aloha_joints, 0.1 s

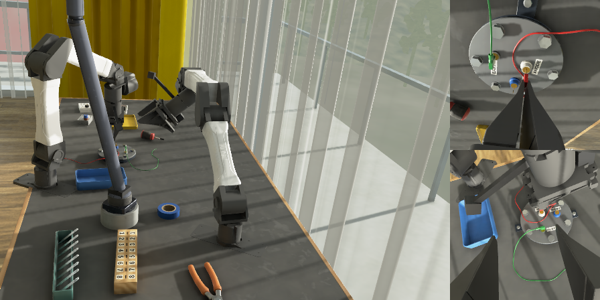R joints 40 51 41 78 41 104, 350 145 172, -40 65 -65, 86 51 -2, 75. L joints 12 0 116 55 100 45, 329 243 68, 19 13 -97, -56 83 0, 4. Camera -918 -594 690, 87 30 -39, 36 -93 10
[0.203, -0.003, 2.023, 0.958, 1.740, 0.779, 0.05, 0.694, 0.887, 0.723, 1.366, 0.717, 1.817, 1.00]

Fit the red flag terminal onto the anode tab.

[0.203, 0.000, 2.024, 0.957, 1.740, 0.784, 0.00, 0.694, 0.887, 0.723, 1.366, 0.717, 1.817, 1.00]
